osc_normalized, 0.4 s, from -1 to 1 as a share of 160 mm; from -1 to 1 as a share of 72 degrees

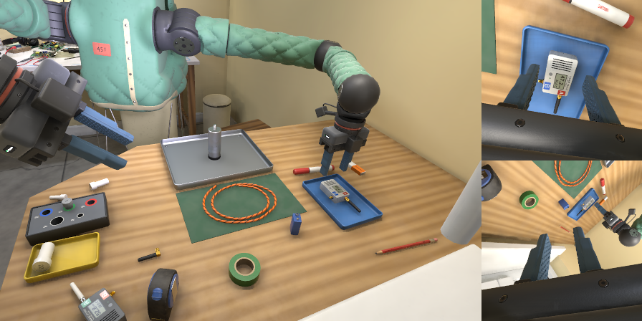R 855 279 276, -33 64 -69, -90 1 44, 30. L 584 717 76, 0 0 -100, -39 92 0, 56. Camera 1176 433 486, -83 4 -56, 1 100 7

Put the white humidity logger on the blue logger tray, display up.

[0.000, 0.000, 0.000, 0.000, 0.000, 0.000, 0.46, -0.001, -0.003, 0.372, 0.000, 0.000, 0.000, -0.02]
